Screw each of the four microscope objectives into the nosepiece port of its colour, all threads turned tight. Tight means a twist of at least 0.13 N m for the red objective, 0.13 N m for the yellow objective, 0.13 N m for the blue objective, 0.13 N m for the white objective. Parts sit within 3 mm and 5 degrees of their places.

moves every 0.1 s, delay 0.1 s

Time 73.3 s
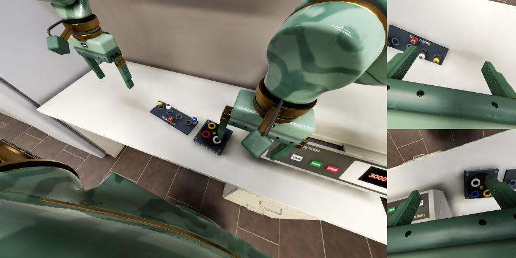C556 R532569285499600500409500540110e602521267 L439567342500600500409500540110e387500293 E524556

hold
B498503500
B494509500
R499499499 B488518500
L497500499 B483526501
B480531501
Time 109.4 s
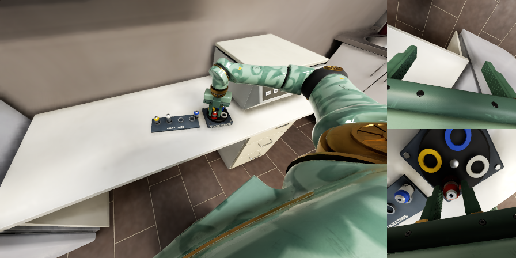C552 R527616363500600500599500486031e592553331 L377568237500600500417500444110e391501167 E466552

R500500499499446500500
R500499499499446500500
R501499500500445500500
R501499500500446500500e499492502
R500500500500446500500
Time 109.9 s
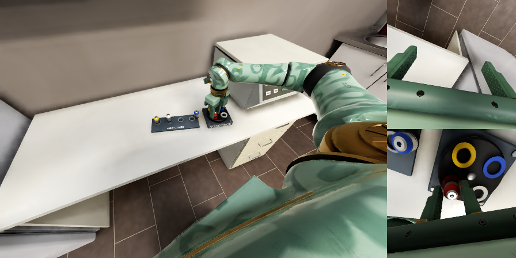C552 R527616363500600500565500576031e592551332 L377568237500600500417500444110e391501167 E466552

R500500500499446500500
R500500500499446500500
R500499500499445500500
R500499499500445500500
R501500499500445500500
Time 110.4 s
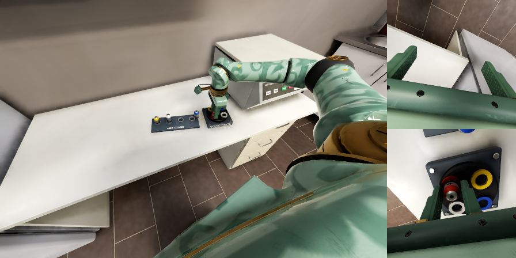C552 R527616363500600500470500595031e591547332 L377568237500600500417500444110e392501167 E466552

R501499500499446500500
R501499500499446500500
R500500500499446500500
R500500500500445500500
R500499500500449500500
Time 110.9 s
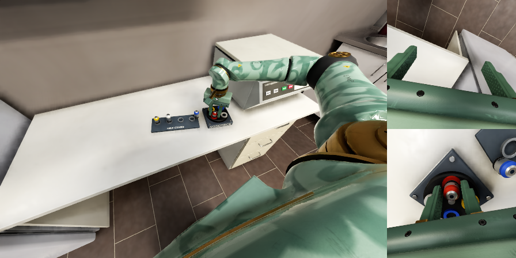C552 R527616363500600500403500526031e591545333 L377568237500600500417500444110e391501167 E466552

R500499499500467500500
hold
hold
hold
R500499500500506500489
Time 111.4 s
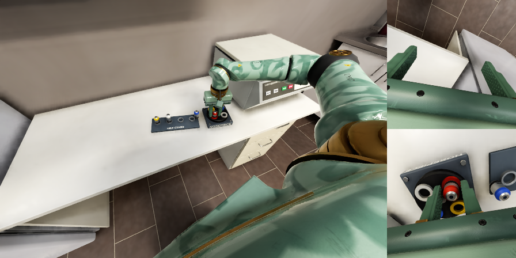C552 R527616363500600500401500487031e591544333 L377568237500600500417500444110e392501167 E466552

R500499500500514500500
R500500500500530500500
R500500500500545500500e500500500
R500500500500552500496
R500500500501553500500
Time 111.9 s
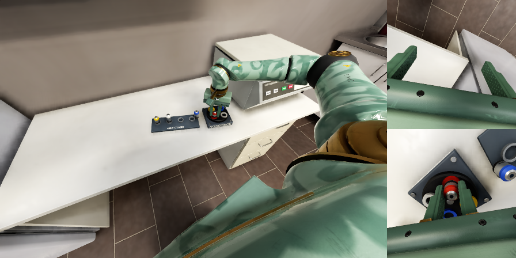C552 R527616363500600500407500538023e591545333 L377568237500600500417500444110e392501167 E466552

R501500500501554500500
R501500500501554500500
R501500500501553500500
R501500499501553500500
R501500499501554500500
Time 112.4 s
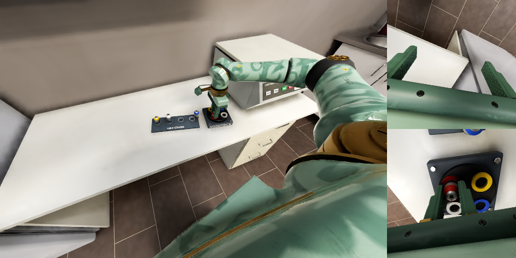C552 R527616363500600500481500598023e592547332 L377568237500600500417500444110e392501167 E466552

R501500499501554500500
R501500499501553500500
R501500499501553500500
R500500499501554500500
R500500499500554500500
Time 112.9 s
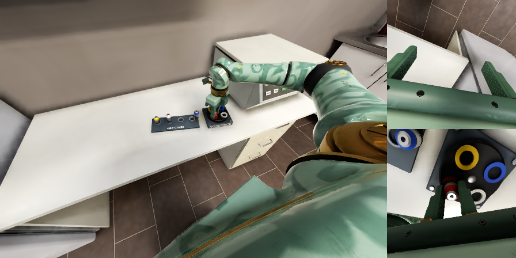C552 R527616363499600500572500569023e592550331 L377568237500600500417500444110e392501167 E466552

R500500499500553500500
R500500498501554499500e500502500
R500500498501554499500
R500500498500552500500
R500500498500544500500
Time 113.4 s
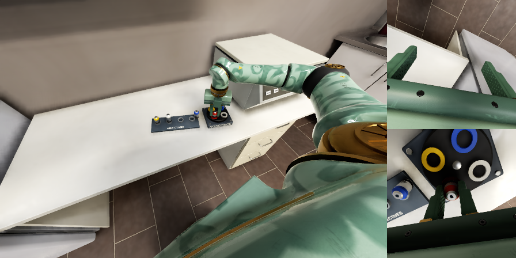C552 R527616363500600500597500477023e592552331 L377568237500600500417500444110e392501167 E466552

R500500498500536500500
R500500498500525500500
R500500499500514500500
R500500499500507500500
hold
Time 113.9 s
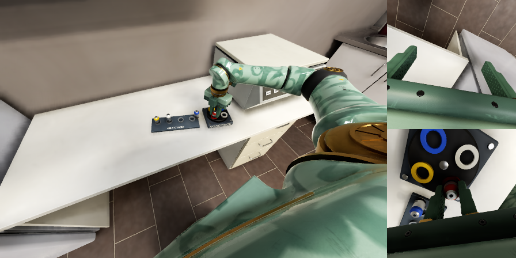C552 R527616363500600500576500435023e592554331 L377568237500600500417500444110e392501167 E466552

hold
R500500499500501500519
hold
R500499500
hold
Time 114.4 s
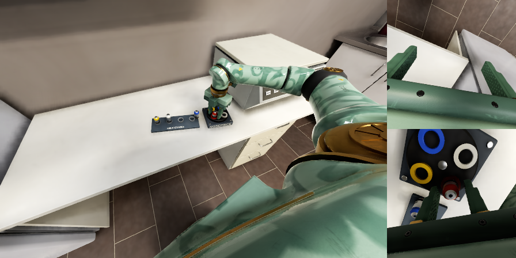C552 R527616363500600500575500434042e592554331 L377568237500600500417500444110e392501167 E466552

hold
hold
R500496500500499500500
R500488500500492500500
R500478499500485500500
R498466499500482500500
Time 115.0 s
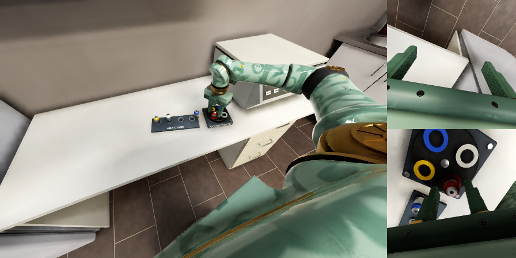C552 R527612363500600500580500440042e592553331 L377568237500600500417500444110e392501167 E466552

R492459499500481500500
R476466499499481499500
R460478498499481499500
R450490497500481500500
R447497496500481500500
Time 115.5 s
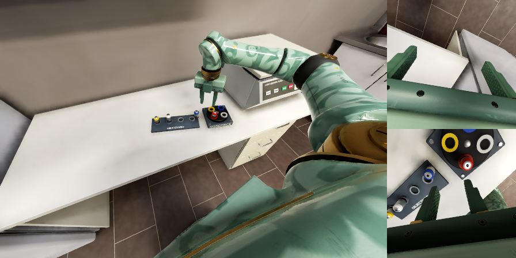C552 R515596362500600500596500471042e585547336 L377568237500600500417500444110e392501167 E466552

R447499497500482500500
R446500497500481500500
R446501497501481501500
R446501497501482501500
R447503497500482501500
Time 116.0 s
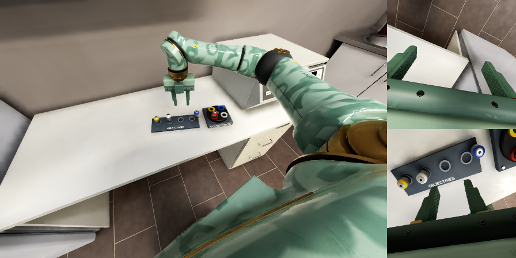C552 R486596360500600500600500506042e558547342 L377568237500600500417500444110e392501167 E466552

R446506497500481501500
R449512497501481501500
R454517497501481500500
R467522498500482500500
R480524499500483501500
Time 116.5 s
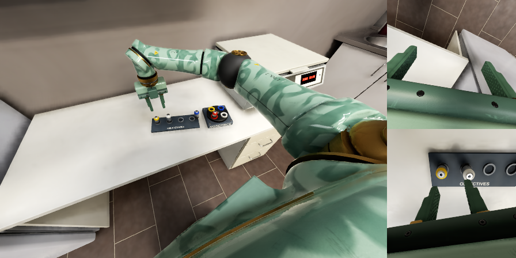C552 R459602359501600500592499540042e531547338 L377568237500600500417500444110e392501167 E466552

R492518500501489501500
R499509500501496501500
R501503500
hold
hold
